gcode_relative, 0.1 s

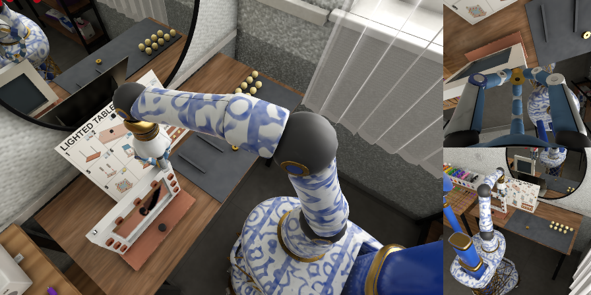R 499 123 285, 0 1 -100, -77 -64 0, 22, tips 0 -18 146, 17 10 146, -16 9 146. Base. Camera 171 277 905, 30 -41 -86, -80 -60 0

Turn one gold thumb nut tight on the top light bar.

G91 G1 X0.0 Y0.0 Z0.0 A0.1 B0.1 C8.7 S23.2
M100 (index) 1.3 0.4 0.2
